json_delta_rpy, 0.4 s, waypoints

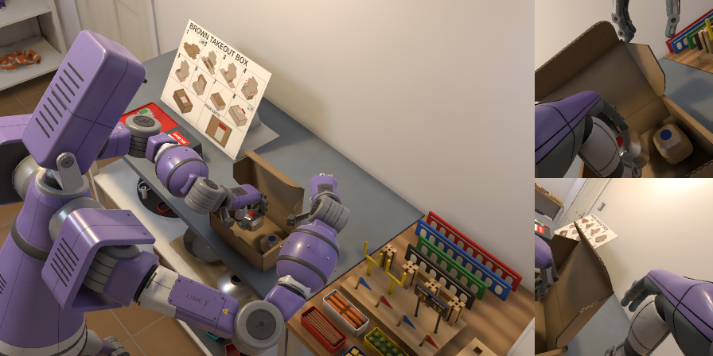R 593 -217 190, 29 26 -92, 59 71 39, 63, tips 15 8 125, 21 85 125, 4 85 125, -13 86 121. L 487 -88 93, 21 1 -98, -98 -6 -21, 48, tips 16 -14 124, 21 -77 126, 3 -77 126, -12 -72 121. Base. Camera -172 -927 1272, 46 55 -69, 77 -63 1

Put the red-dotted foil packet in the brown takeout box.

{"right": {"position": {"x": 0.2, "y": 0.2, "z": -0.4}, "grip": 0.66, "thumb": {"thumb_x": 0.1, "thumb_y": 0.1, "thumb_z": 0.0}, "index": {"index_x": 0.0, "index_y": -0.2, "index_z": 0.0}, "ring": {"ring_x": 0.0, "ring_y": 0.2, "ring_z": 0.0}}, "left": {"position": {"x": 17.7, "y": 1.9, "z": -48.8}, "grip": 0.34, "thumb": {"thumb_x": -1.0, "thumb_y": -9.0, "thumb_z": -1.0}, "index": {"index_x": -0.1, "index_y": 4.6, "index_z": -0.5}, "middle": {"middle_x": 1.0, "middle_y": 4.0, "middle_z": -1.0}, "ring": {"ring_x": -0.7, "ring_y": 1.0, "ring_z": 0.5}}, "base": {"forward": 0.0, "left": -0.2, "turn_left": 0.0}}
